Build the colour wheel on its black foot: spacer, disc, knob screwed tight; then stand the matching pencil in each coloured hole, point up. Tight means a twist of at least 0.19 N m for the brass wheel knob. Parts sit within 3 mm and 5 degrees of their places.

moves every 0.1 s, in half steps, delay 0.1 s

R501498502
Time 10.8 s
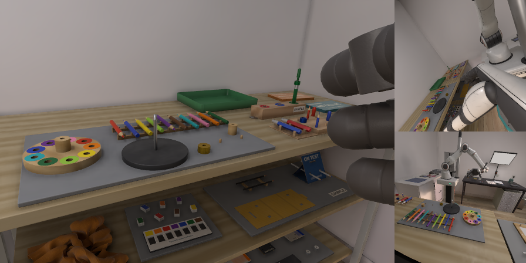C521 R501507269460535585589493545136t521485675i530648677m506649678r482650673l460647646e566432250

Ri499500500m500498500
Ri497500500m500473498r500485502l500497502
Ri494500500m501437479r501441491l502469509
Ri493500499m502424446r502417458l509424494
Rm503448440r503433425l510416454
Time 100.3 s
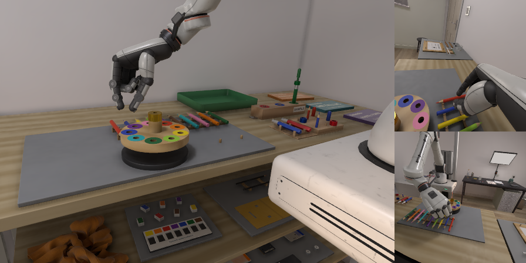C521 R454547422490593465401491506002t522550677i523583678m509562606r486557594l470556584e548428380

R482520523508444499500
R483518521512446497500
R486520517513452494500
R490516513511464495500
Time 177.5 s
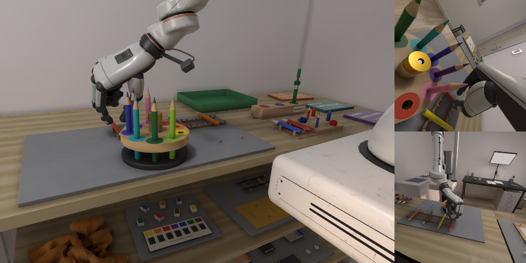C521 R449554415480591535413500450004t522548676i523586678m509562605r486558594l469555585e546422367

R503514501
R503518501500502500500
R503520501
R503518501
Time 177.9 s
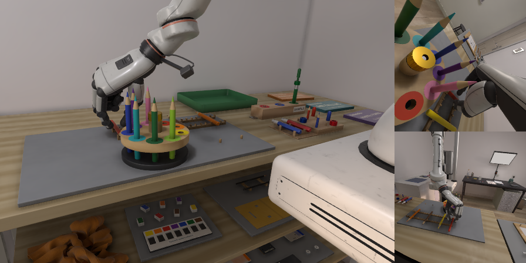C521 R449558416480591535413500451004t522548676i523586678m509562605r486558594l469555585e545423368

R502512499
R502506499
R502502499
hold
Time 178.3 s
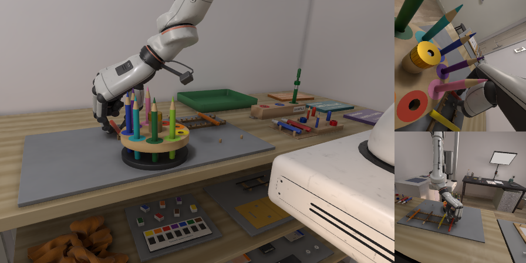C521 R449561416480591535413500451004t522548676i523586678m509562605r486558594l469555585e543424369

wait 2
Rt500504500i500495500
hold
Rt499504500i500495500
Rt499500500i500499500
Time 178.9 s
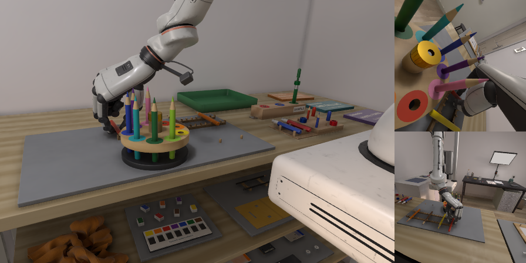C521 R449561416480591535413500451000t522551677i522582679m509562605r486558594l469555585e543425369

Rt500504498i501495498m500500499r500500499l501500499
Rt502509497i502490496m500500496r500500496l501501496
Rt502512496i502488496m500500495
Rm500500495r500500496l501501496
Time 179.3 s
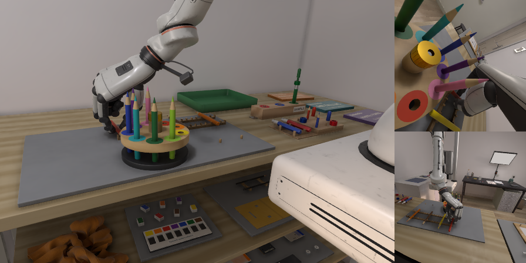C521 R449561416480591535413500451000t521552676i523580678m509562604r486558592l470556583e543425369

Rm500500495r500500496l501501496
Rm500500496r500501496
Rm500500496r500501496l500501497
Rm500500496r500501496l500501497
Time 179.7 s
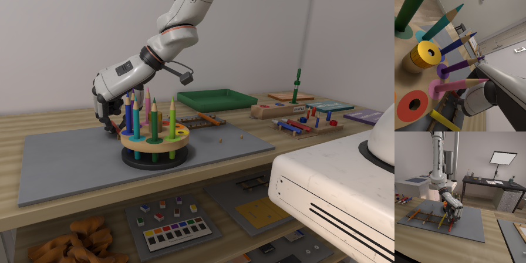C521 R449561416480591535413500451000t522552676i523580678m509562597r486558586l470557578e543425369

hold
R504494498m500500496r500501496l500501497
R504486498
R504472500496502502500m500501496r499501497l500501498
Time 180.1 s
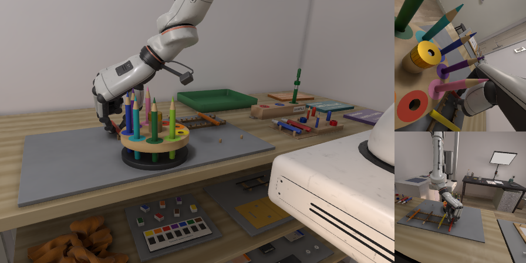C521 R449561416480591535413500451000t522552676i523580678m509563593r486559582l469558574e543424369

R508456499491504500500
R514446498482508499500m500501498r499502499
R523440497471512499500
R531440497460518498500
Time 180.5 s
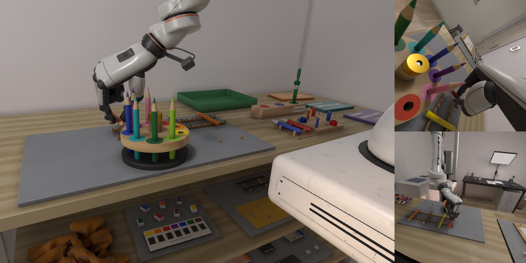C521 R450553415481594529411497454000t522552676i523580678m509564589r485560580l469559572e548421367

R538444497450522496500
R540448496444524496500
R544452496442524497500
R546456495441526495500
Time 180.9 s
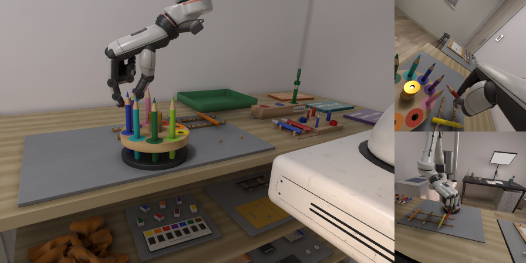C521 R457541413485599498405485471000t522552676i523580678m509564589r485561580l469559572e554419368

R546460495439526496500
R545466493439526496500
R547470493439526496500
R547474493440526498500
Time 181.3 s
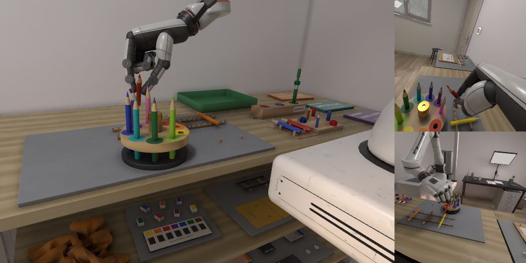C521 R467531410483590459402480498000t522552676i523580678m509564589r485561580l469559572e558420373

R549480492440526498500
R548488490439524496500
R547496488442524497500
R541508489449522498500
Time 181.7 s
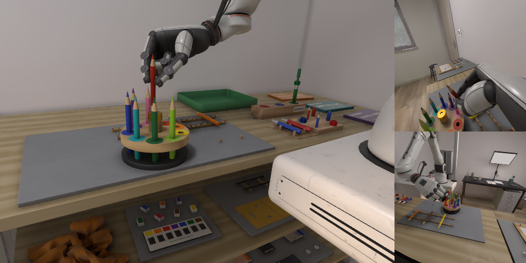C521 R477526406473565429404488525000t522552676i523580678m509564589r485561580l469559572e562422380

R533520490460516498500
R521526493473508499500
R509524496488504499500
R503520497
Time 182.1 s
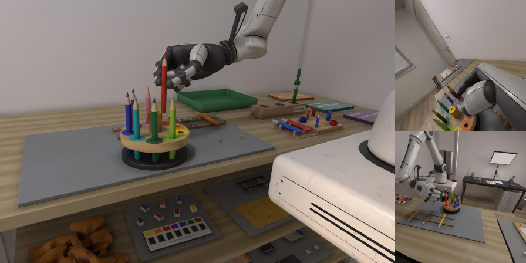C521 R483528404464542417408499539000t522552676i523580678m509564589r485561580l469559572e563426386

R503512497
R502506499
hold
hold
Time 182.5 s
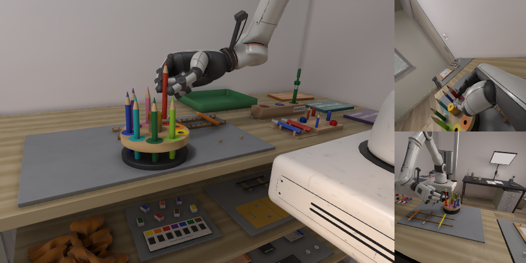C521 R483531404463541416408500540000t522552676i523580678m509564589r485561580l469559572e562428388

hold
R501500497
R501504497501500497500
R501508497
R499508498501500497500
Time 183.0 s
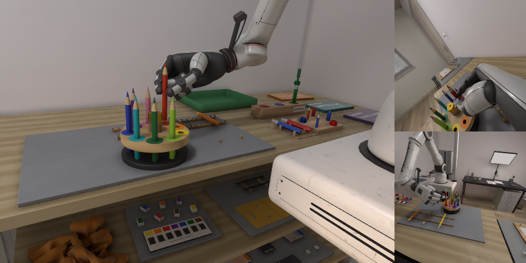C521 R483532404464542417408501540000t522552676i523580678m509564589r485561580l469559572e562428388

R499508498
R501508497502500499500
R502508499
R502508499
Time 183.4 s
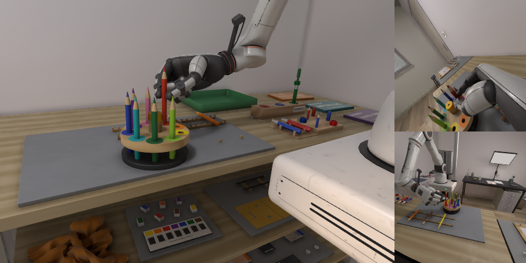C521 R483535403465542417408502540000t522552676i523580678m509564589r485561580l469559572e561428389

R502508499
R502510499
R502510499
R502508499
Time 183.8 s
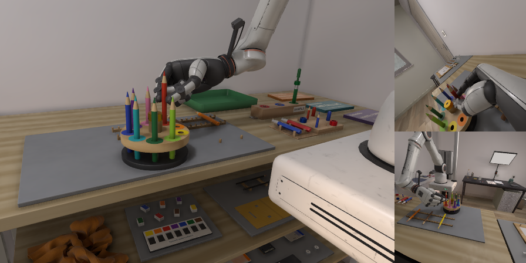C521 R483537404464542417408502540000t522552676i523580678m509564589r485561580l469559572e561430390

R502508499
R502508499
R503508497t503511497
R503508497
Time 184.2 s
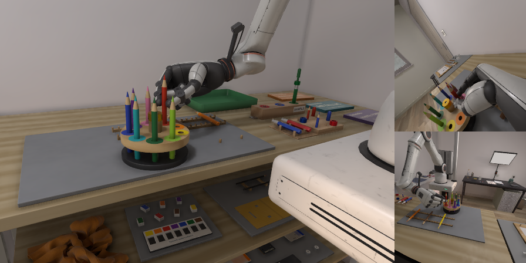C521 R483539404464543417408502540000t522552676i523580678m509564589r485561580l469559572e560431392

R502510499
R502510499
R502508499
R502508499
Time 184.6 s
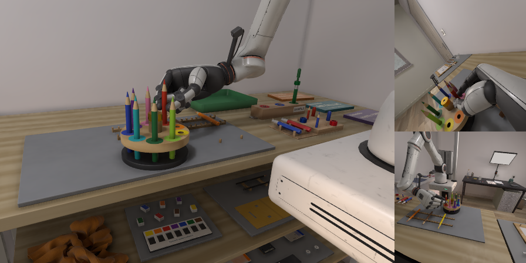C521 R483542403464542417408502540000t522552676i523580678m509564589r485561580l469559572e560432393

R502508499
R501510497
R501510497
R502508499
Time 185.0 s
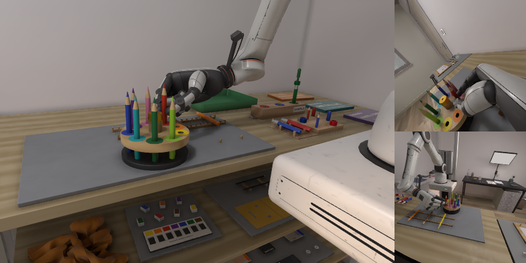C521 R483544403464542417408502540000t522552676i523580678m509564589r485561580l469559572e559434394

R502504499
R504502498
hold
hold
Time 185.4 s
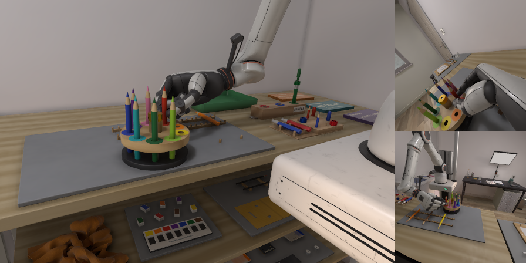C521 R483545404464543417408502540000t522552676i523580678m509564589r485561580l469559572e559435395

hold
Rt501506498i501495498
Rt499500500i500499500
Rt500499500i500501500
Rt501498500i500501500
Rt501498500i500502500
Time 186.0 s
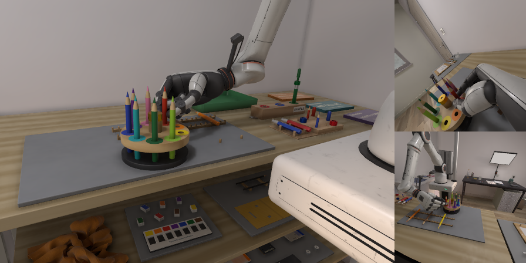C521 R483545404464543417408502540001t522550676i523581678m509564589r485561580l469559572e559435395

hold
hold
Rt499500500i499502500m500498504r500499502l501498503
Rt499499500i499502500m500497507r500497509l501496505
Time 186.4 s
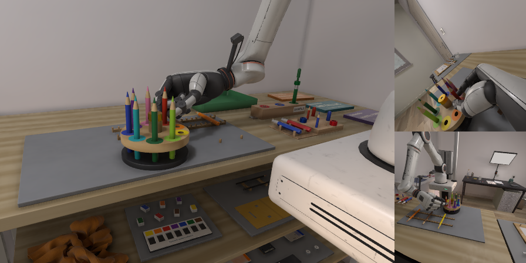C521 R483545404464543417408502540003t522549676i523583678m509564589r485561580l469559572e559435395

Ri499502500m500499511r500499507l501498507
R503496501m500500508r500499504l501499504
R504490505m500499505r500500503l501500502
R503480512503496501500m500500503r500500503l500500502
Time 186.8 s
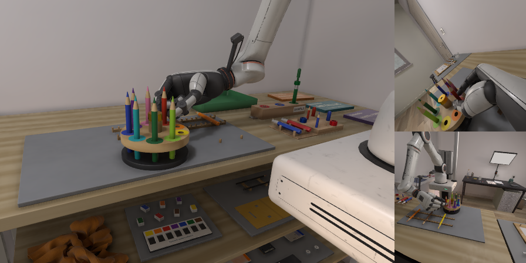C521 R483545404464543417408502540004t522548676i522585678m509562601r486558588l469556579e559435395

R500472520507492501500m500500503r500500503l500500502
R492476527513484501500m499501503r500500503l501500502
R480484529523472503500m499501503l501500502
R467496530532464503500r500499502l501500503
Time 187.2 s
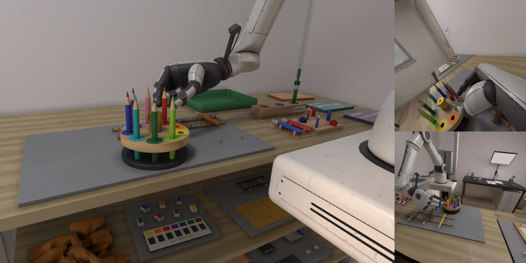C521 R482541409472549417405498531004t522548676i522585678m509562604r486558591l469556582e559434394

R458506529537458504500r500499502
R457512527538456503500
R457516526539456505500
R457518526539456505500
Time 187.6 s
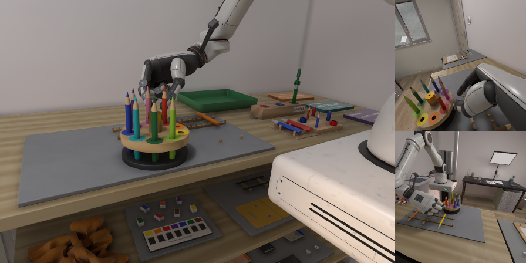C521 R475544416496570429400492498004t522548676i522585678m508562606r486557594l470556584e551440396

R458520525541454504500
R462522523539456505500
R464526522537460505500
R470524517530468504500
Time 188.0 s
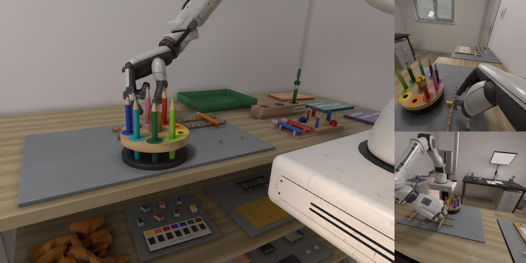C521 R466550423514588454408495462004t522548676i522585678m508562606r486557594l470556584e541447397

R481518511521478504500
R492510506512488501500
R499504503505496502500
R500498500503498501500
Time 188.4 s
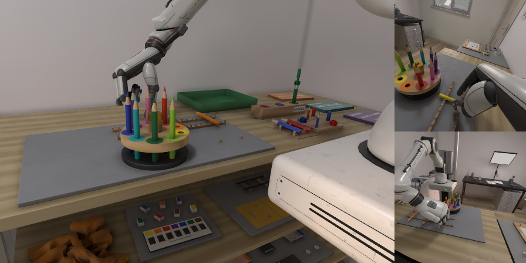C521 R463555426519593469415500448004t522548676i522585678m508562606r486557594l470556584e535452396

hold
hold
R504502498
R504508500501502502500
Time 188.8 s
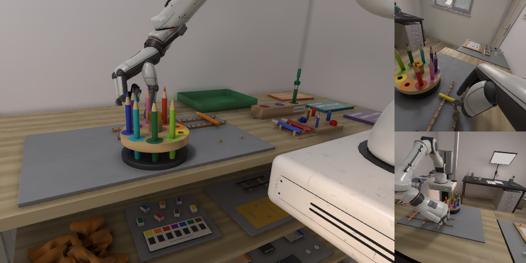C521 R462555426519593469415500447004t522548676i522585678m508562606r486557594l470556584e535452395

R503514501
R503518501
R503518501
R504516500
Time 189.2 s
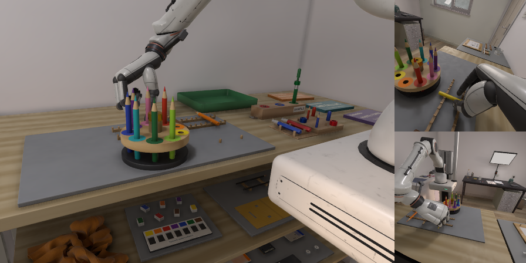C521 R463559427518593469415500448004t522548676i522585678m508562606r486557594l470556584e535453396

R502512499
R502508499
R502502499
hold
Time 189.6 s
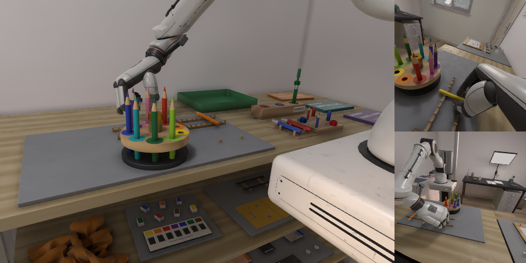C521 R463561427518593469415500448004t522548676i522585678m508562606r486557594l470556584e535454397

R502498499
hold
Rt500502500i501497500
Rt500504500i501495500
Ri501495500
Rt499504500i500495500
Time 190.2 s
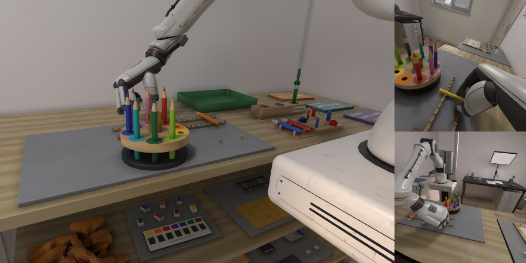C521 R463561427518593469414500448000t522550676i523581679m508562606r486557594l470556584e535454397

Rt500501500i500497499
Rt501506498i501493497m500500497r500500498l500500498
Rt501511497i502489496m501499495r500500496l501500496
Rt501512496i502489496r500500496
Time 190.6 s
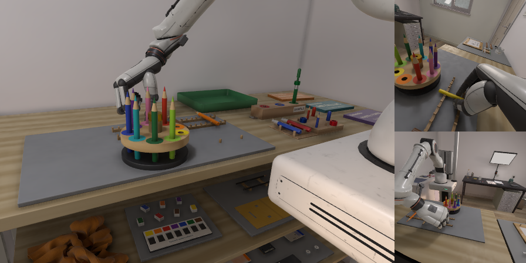C521 R463561427518593469414500448000t522551676i523579678m509562603r486557591l470556582e535454397

Rt501512496i502489496m500500495r500500496l501501496
Rt501512496m500500495r500500496l501501496
Rm500500496r500501496
Rm500500496r500501496l500501497
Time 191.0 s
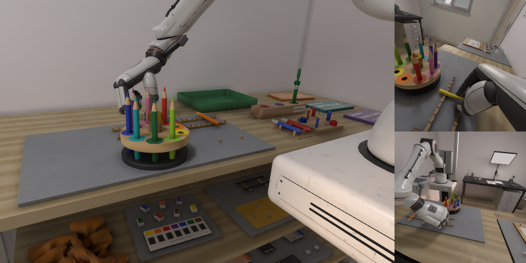C521 R463561427518593469414500448000t522552676i523579678m509562597r486557586l470557578e535454397

Rm500500496r500501496l500501497
R502496499
R502490499m500500496r500501497l500501497
R504480498501500502500
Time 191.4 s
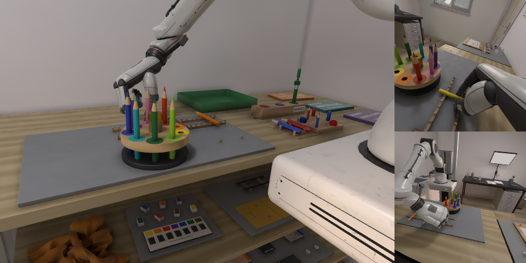C521 R463561427518593469414500448000t522552676i523579678m509562593r486558583l470558575e535454397

R513460494503494507500m500501497r499502498l500501498
R526442489506486515500
R540430482509474526500
R553428477512464536500m500501499r500502499
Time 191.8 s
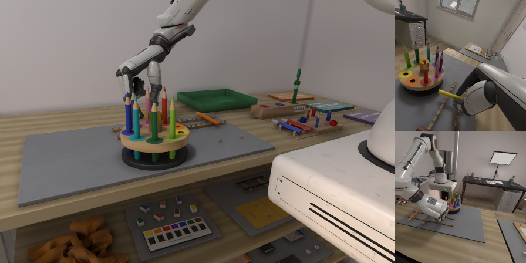C521 R467550425510597476421493439000t521552676i524579678m509563590r486560580l469559572e540443392

R560432474512460543500
R558440468513460545500
R556448464515462544500
R552452460516462546500
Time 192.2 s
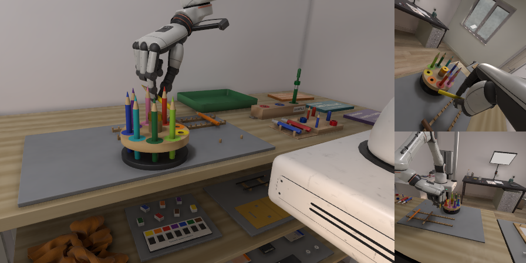C521 R476538420485598486444480419000t521552676i524579678m509564589r486561580l469559572e549431386

R550456459516464547500
R546458456518464547500
R543460453519466548500
R539462450519468548500
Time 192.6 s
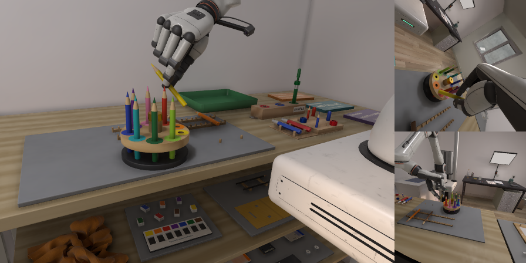C521 R485526410449586493479480404000t521552676i524579678m509564589r486561580l469559572e563418373

R535466450521470548500
R533470446522472549500
R532480442522472551500
R530490443520474550500
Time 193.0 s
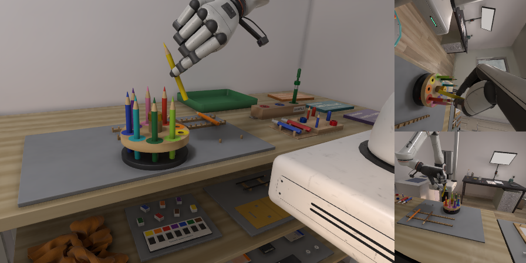C521 R490519400425566494502493400000t521552676i524579678m509564589r486561580l469559572e570413365

R526514445513480545500
R522538451503484538500t503512497
R516554467496490526500
R510556483492494512500
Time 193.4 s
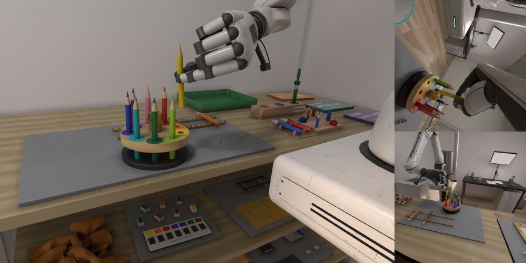C521 R495523388409539487516504401000t522552676i524579678m509564589r486561580l469559572e572413364

R503544492493496503500
R501528497
R502516499498500496500
R502508499
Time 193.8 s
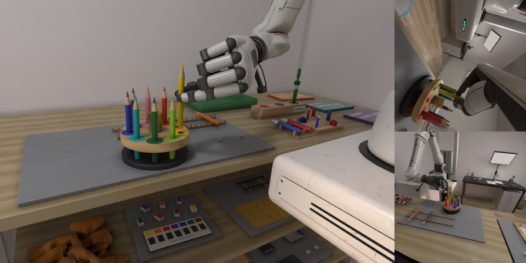C521 R495531387408535483518501402000t522552676i524580678m509564589r486561580l469559572e568418375

hold
R502500499
hold
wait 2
R503502501498500501500
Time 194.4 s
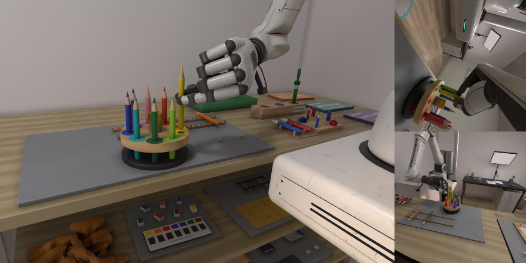C521 R495532387408536484518500402000t522552676i524580678m509564589r486561580l469559572e568418376

R502506504
R502508504498500501500
R503510501498500501500
R502510499
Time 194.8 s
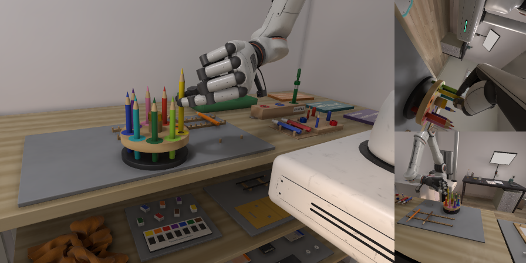C521 R495534387408535483518499402000t522552676i524580678m509564589r486561580l469559572e567419378

R502508499
R502508499
R502510499
R502510499
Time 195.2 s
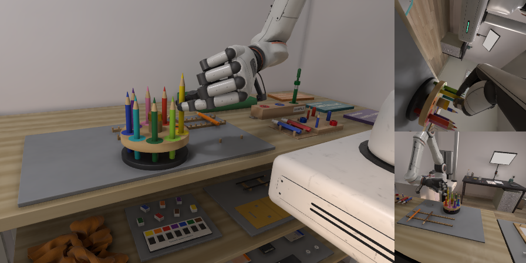C521 R495536387408535483518498402000t522552676i524580678m509564589r486561580l469559572e567421380

R502508499
R500508500
R500510500
R501510497
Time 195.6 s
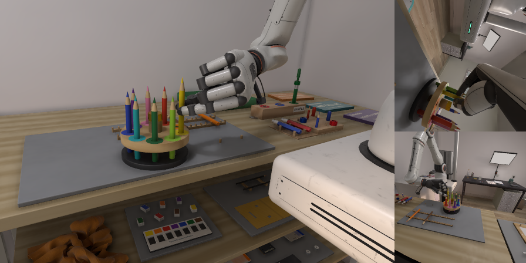C521 R495538387408535483518498402000t522552676i524580678m509564589r486561580l469559572e566422382

R502508499
R502508499
R502508499
R502508499
